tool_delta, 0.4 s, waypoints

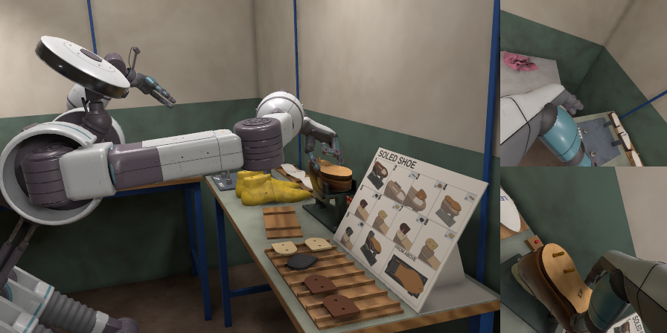R 237 350 1431, 13 83 -54, 97 1 26, 38, tips 22 18 153, 22 98 154, 9 55 79. L -351 136 1897, 80 58 -15, 5 -31 -95, 119, tips 21 14 152, 30 -130 154, 6 -130 154. Base. Camera 531, -1 23 97, 100 6 0

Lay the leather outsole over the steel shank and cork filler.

R500500499501501500501t500499500i500502500 L500500500 B500500500
